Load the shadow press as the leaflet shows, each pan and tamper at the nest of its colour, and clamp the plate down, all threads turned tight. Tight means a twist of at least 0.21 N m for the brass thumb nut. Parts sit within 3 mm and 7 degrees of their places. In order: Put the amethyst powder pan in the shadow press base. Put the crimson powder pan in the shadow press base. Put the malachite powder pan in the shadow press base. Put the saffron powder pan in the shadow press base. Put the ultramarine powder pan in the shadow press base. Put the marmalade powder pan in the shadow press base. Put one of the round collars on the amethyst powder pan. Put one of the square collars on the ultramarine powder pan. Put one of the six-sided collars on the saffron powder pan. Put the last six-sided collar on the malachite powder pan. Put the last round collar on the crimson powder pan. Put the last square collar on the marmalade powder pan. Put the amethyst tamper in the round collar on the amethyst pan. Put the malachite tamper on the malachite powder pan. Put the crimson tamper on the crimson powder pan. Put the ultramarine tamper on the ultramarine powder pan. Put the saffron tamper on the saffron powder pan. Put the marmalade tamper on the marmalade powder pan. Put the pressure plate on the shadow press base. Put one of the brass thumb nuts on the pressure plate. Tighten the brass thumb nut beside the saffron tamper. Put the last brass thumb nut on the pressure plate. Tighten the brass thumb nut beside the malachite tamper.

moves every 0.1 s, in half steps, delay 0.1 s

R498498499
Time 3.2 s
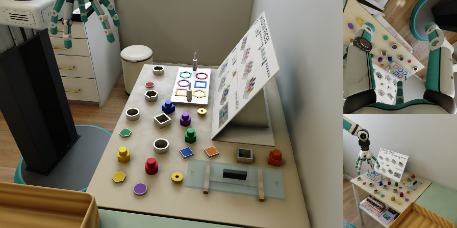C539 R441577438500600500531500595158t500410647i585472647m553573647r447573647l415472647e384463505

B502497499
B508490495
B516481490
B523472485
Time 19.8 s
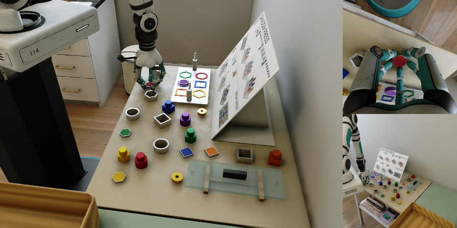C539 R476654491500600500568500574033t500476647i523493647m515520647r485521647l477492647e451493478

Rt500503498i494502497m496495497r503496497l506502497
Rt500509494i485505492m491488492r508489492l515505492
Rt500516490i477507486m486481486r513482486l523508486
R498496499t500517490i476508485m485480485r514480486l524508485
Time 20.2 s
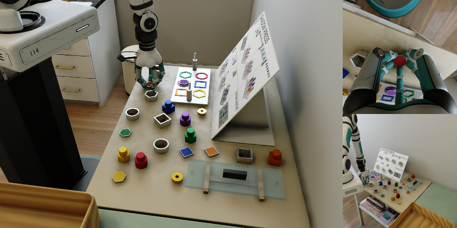C539 R476654491500600500568500574030t500477646i522493647m514519647r486519646l478493647e451493478

R498486499t500516492
R501480498t500509495i482506489m489485490r510486491l518506489
R511468501t500510495i481506488m489484489r511486490l519507488
R525464504t500511494i480507488r511485490l520507488
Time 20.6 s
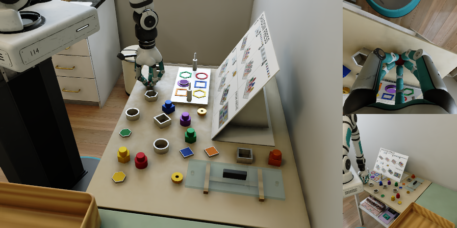C539 R477651491500600500568500574021t500482644i518494645m511515645r488515644l481493645e449490477

R544466510500502500500m488484488
R560468514
R575470518500502500500
R584470520
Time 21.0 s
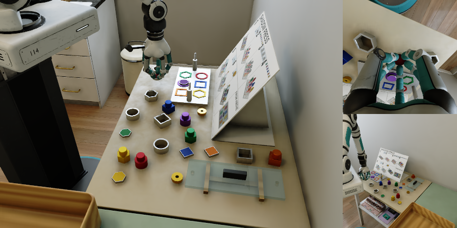C539 R488643494499600500568501573021t500482644i518494645m511515645r488515644l481493645e449489475

R591470522499502497500
R595472522
R597476523500500500500
R593490521500498500500
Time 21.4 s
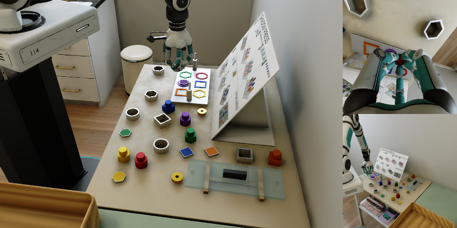C539 R509637499500600499569500572021t500482644i518494645m511515645r488515644l481493645e454494475

R587506520
R568522516501498498500
R540538510
R519542503
